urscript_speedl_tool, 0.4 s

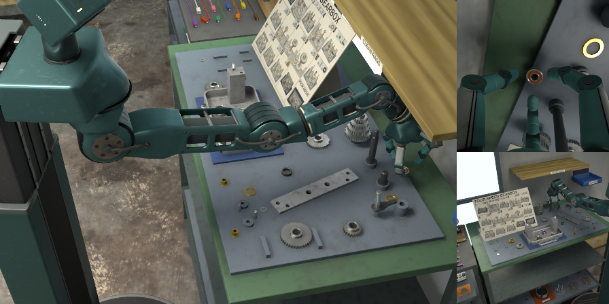R 423 1028 1116, 15 99 1, -99 15 -7, 49, tips 0 -33 153, 28 16 152, -29 17 153. Base. Camera 1941, -1 66 75, 100 1 0

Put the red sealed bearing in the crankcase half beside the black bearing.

speedl(in_tool([0.002, 0.004, 0.050, 0.00, 0.00, 0.00]), a=5)
rq_move(191)
set_thumb([0.000, 0.017, -0.001])
set_index([-0.010, -0.006, 0.000])
set_middle([0.016, -0.010, -0.001])
set_base([0.000, 0.000, 0.000])
